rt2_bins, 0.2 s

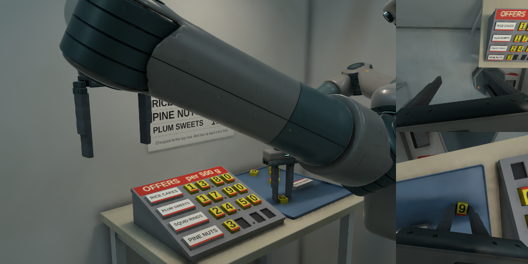R 511 -245 25, 0 0 -100, 48 88 0, 40. L 500 417 336, 0 0 -100, 0 -100 0, 128. Base. Camera -121 850 510, 67 -72 -20, -73 -68 -2

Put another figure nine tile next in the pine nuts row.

0 128 128 128 128 128 128 207 128 128 128 128 128 128 0 128 128 128
